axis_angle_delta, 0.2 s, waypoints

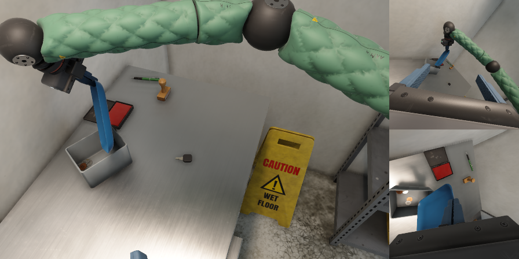R 994 -260 1160, -11 -51 -85, -7 -85 52, 2. L 673 157 1296, 54 -83 -13, -75 -55 38, 110. Camera 536 178 1648, 23 -59 -77, -94 -34 -2

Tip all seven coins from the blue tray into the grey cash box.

right position: 0.0 0.0 0.0; rotation: 0.29 0.71 -0.64 0.1; gripper: 0.0
left position: 0.0 0.1 0.0; rotation: 0.41 -0.73 -0.54 0.1
